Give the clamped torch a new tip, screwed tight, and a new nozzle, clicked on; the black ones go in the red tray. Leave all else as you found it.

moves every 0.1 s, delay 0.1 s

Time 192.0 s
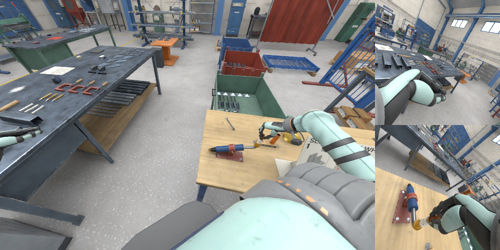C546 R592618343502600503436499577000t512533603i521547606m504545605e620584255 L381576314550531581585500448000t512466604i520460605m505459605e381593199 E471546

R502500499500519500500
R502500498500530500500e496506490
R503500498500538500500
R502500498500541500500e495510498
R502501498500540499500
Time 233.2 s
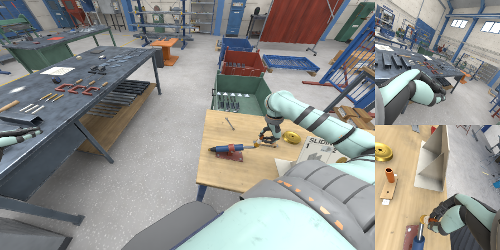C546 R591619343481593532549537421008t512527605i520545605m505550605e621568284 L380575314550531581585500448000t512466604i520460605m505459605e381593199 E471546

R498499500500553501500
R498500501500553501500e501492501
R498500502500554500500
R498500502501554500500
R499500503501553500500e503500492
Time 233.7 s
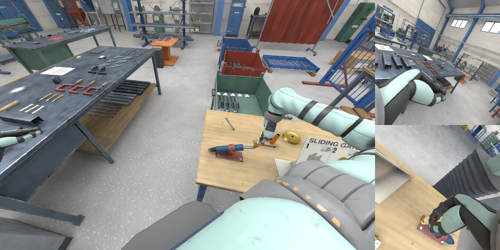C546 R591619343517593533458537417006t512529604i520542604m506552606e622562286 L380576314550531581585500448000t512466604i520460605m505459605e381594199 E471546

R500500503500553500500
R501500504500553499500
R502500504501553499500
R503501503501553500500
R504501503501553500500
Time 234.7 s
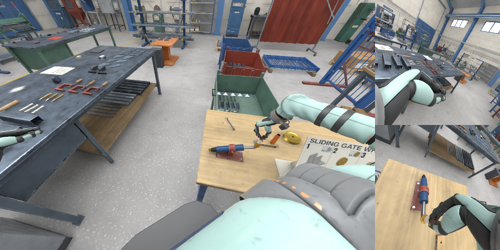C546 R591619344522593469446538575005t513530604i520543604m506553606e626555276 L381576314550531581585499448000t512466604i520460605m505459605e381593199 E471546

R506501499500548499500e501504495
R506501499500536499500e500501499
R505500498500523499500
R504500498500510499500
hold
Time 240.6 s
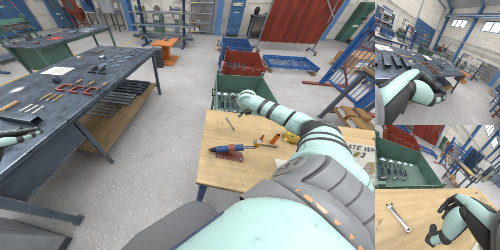C546 R586633396489598517593503538018t513518590i514560591m505537562e603576311 L380576314550531581585500448000t512466604i520460605m505459605e381594199 E471546

R497544510504509499500t501501500
R498541508504507499500
R498532505503505499500t500501500
R498522502502503500500
R499511500
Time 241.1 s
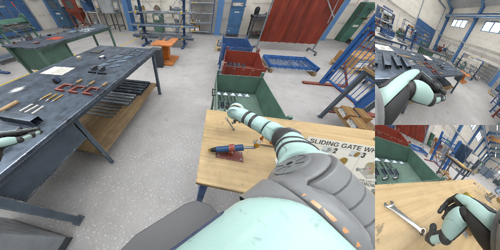C546 R586654401494597524597500525016t514519590i514559591m505536562e589590316 L381576314550531581585500448000t512466604i520460605m505459605e381594198 E471546

R500503499501501500500
R500500499
hold
hold
R499508499
R498517499
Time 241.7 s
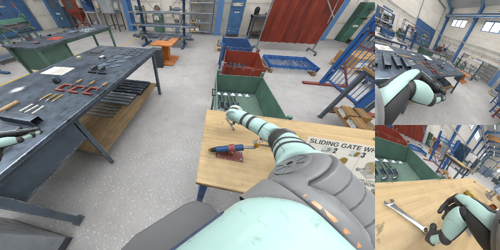C546 R585656401494597525597500523016t514519590i514559591m505536562e586591317 L381576314550531581585500448000t512466604i520460605m505459605e381594199 E471546

R499521498500501499500
R499523498
R499519499
R500513499
R500506499
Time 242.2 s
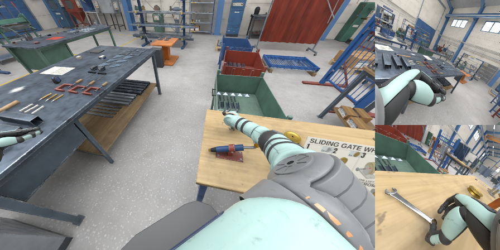C546 R585668401495597525597500522016t514519590i514559591m505536562e578596318 L381576314550531581585500448000t512466604i520460605m505459605e381594198 E471546

hold
hold
hold
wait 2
R500500499
R500501499
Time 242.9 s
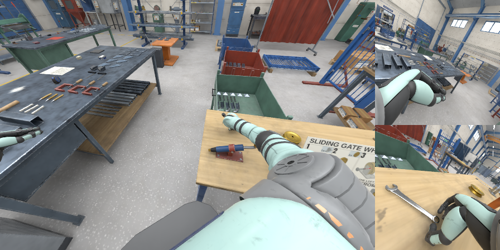C546 R585670401495597525597500522016t514519590i514559591m505536562e577596319 L381576314550531581585500448000t512466604i520460605m505459605e381594198 E471546

R501502499
R501503499
R500503499
R500498499
Ri500501501
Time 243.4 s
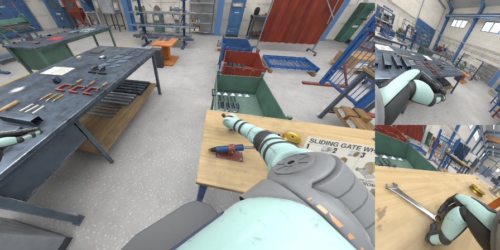C546 R585672402495597525597500522016t514519590i514559591m505536562e575597320 L381576314550531581585500448000t512466604i520460605m505459605e381594199 E471546

hold
R501499499
hold
hold
Rt500503500i500497500
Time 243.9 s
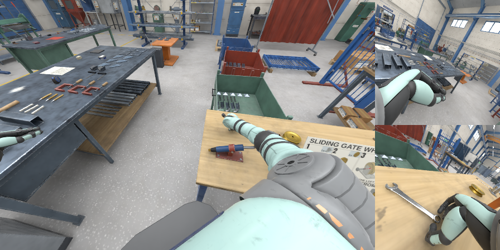C546 R585671401495597525597500522016t514519590i514560591m505536562e576596319 L381576314550531581585500448000t512466604i520460605m505459605e381594199 E471546

Rt500505500i500495500
hold
Ri500495500
Ri500495500
Rt500502500i500495500
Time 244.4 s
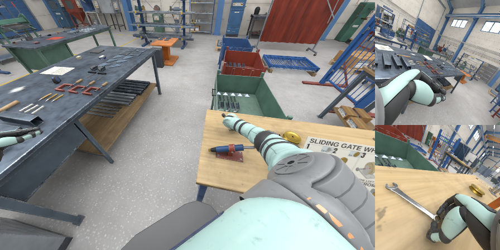C546 R585671401495597525597500522009t514524590i515554592m505536562e576597319 L381576314550531581585500448000t512466604i520460605m505459605e381594199 E471546

Rt500502500i500495500
Rt501503500i501495500
Rt501500500i500499500
Rt500502499i500497498m500501499
Rt500506497i501494496m500500498
Rt501509496i502492495m500500497
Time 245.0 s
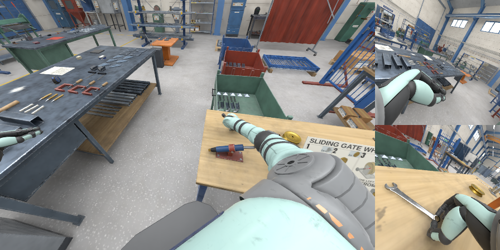C546 R585671401495597525597500522005t515525590i515549592m505536562e576597319 L381576314550531581585500448000t512466604i520460605m505459605e381594199 E471546

Rm500500497
Rt500506498i501493497m500500497
Rt500503499i500496498m500500497
hold
Rm500500497
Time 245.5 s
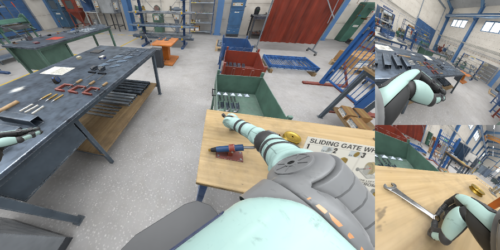C546 R585671401495597525597500522004t515526590i515549591m505536558e576597319 L381576314550531581585500448000t512466604i520460605m505459605e381594198 E471546

hold
hold
Rm500501499
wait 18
Rt500502499i500498499
Rt501500500i500499500
Rt500499500i500501500
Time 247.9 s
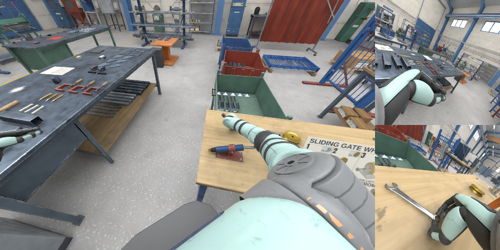C546 R585671401495597525597500522005t515526590i515549592m505537554e576597319 L381576314550531581585500448000t512466604i520460605m505459605e381594199 E471546

Rt500498500i500502500
Rt500497500i500503500
Rt499497500i499503500
hold
Ri500502500
Rt500499500i500502500
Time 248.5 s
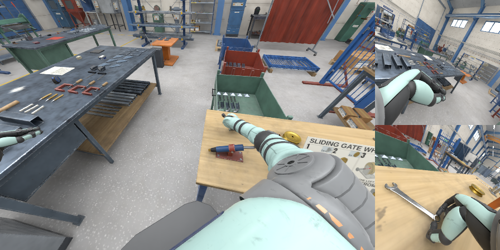C546 R585671401495597525597500522011t514522590i515553592m505537554e576597319 L381576314550531581585500448000t512466604i520460605m505459605e381594199 E471546

hold
Ri499500500
Ri500499500
hold
R500499499501500499500
R500499498501500496500
R500500498501500495500
R500500499501500496500
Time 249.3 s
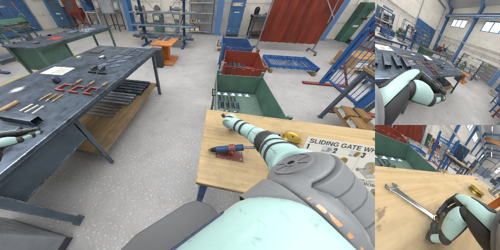C546 R585671401497597526597497522011t515521590i515553591m505537554e575597319 L381576314550531581585500448000t512466604i520460605m505459605e381594199 E471546

R500501498501500497500
hold
hold
Rt499501501i500498500m500499508
Rt499504501i500495500
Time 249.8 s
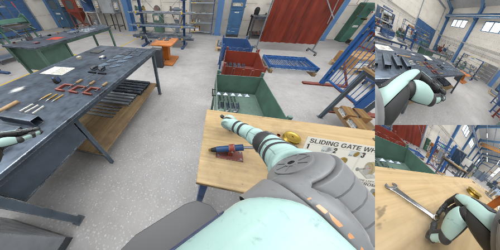C546 R585671401501596527597492523011t515522589i515553591m505537554e575597319 L381576314550531581585500448000t512466604i520460605m505459605e381594199 E471546

hold
Rt500504501i501495500
Rt499499501i500499500
Rt500502500i501497498
Rt500506498i501494496m500500498
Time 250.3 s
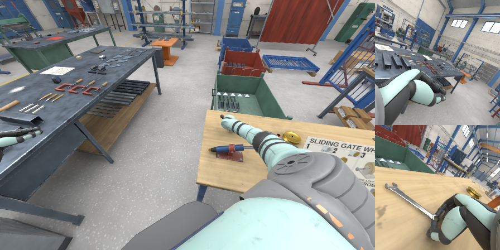C546 R585671401501596527597492523006t515525590i515549592m505536562e575597319 L381576314550531581585500448000t512466604i520460605m505459605e381594199 E471546

Rt500509497i501492495m500500497
hold
Rt500509497i502491496m500500497
hold
Rm500500497
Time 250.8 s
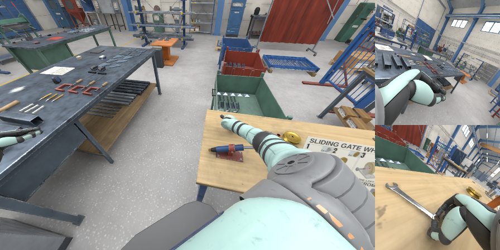C546 R585671401501596527597492523004t515526590i516549592m505536558e575597319 L381576314550531581585500448000t512466604i520460605m505459605e381594199 E471546

hold
hold
R501501500499500502500m500500498
R501502500499500504500
R501502499499500505500
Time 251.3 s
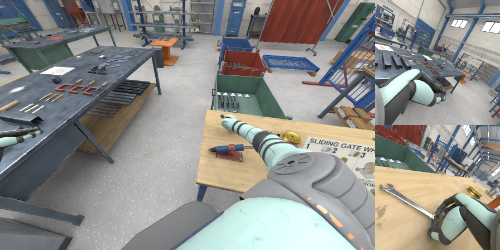C546 R585671402499596526597494523004t515526590i517549592m505536555e575597319 L381576314550531581585500448000t512466604i520460605m505459605e381594199 E471546

R501501499499500505500t501508497m500501498
R501498499
R501493499
R501488500t501507497i500492495
R500483500t501504498i500495497
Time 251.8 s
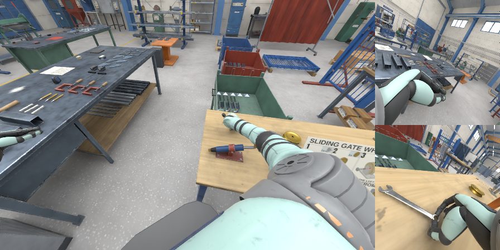C546 R585670401495597525597500523004t515526590i517549592m505537553e577597318 L381576314550531581585500448000t512466604i520460605m505459605e381594198 E471546

R499477501t501503499i500496498
R499471503
R499466505
R499462506
R498458506e510484505
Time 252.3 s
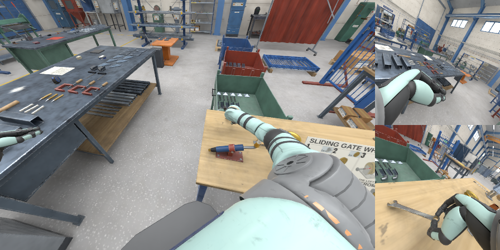C546 R584655403495597525597500523005t515526590i515549592m505537553e583593318 L381576314550531581585500448000t512466604i520460605m505459605e381594199 E471546

R498456507t500504498i501495497
R499456507t500505498i501494497
R499459506t500506497i501493496
R499468504t501507497
R499478503t501508496i502492495
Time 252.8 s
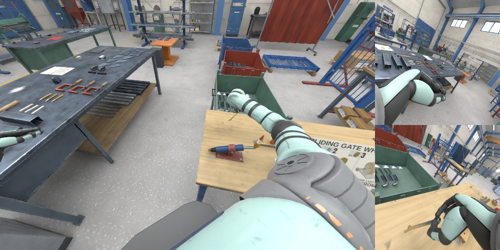C546 R584633408494597525597500523005t515526590i515549592m505537553e588585320 L381576314550531581585500448000t512466604i520460605m505459605e381594198 E471546

R499487501t501509496i502491495
R500494499t501510496i502490495
hold
R500498499
Rt500507496i500493496
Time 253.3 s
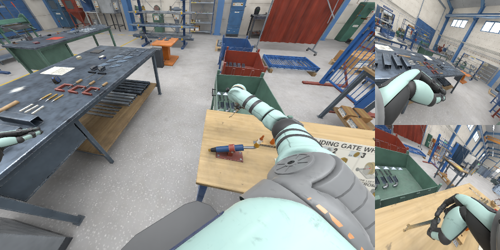C546 R583629408494597525597500523004t516526591i516548592m505537553e588583321 L381576314550531581585500448000t512466604i520460605m505459605e381594198 E471546

Rt500506497i500494497
hold
hold
R505491489498500500500
R511483478496499499500
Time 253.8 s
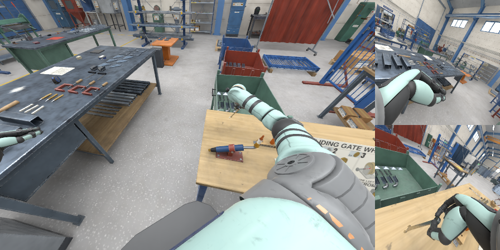C546 R583628408494597525597500523005t515526591i515548592m505537553e588583321 L381576314550531581585500448000t512466604i520460605m505459605e381594198 E471546

R515478469495497498500e529487483
R518474463493497498500t500508496i501493496e533481480
R519472460492497498500t501509496i502492496
R519472460492497498500i502491495
R519471461492497498500t501510495i502490495
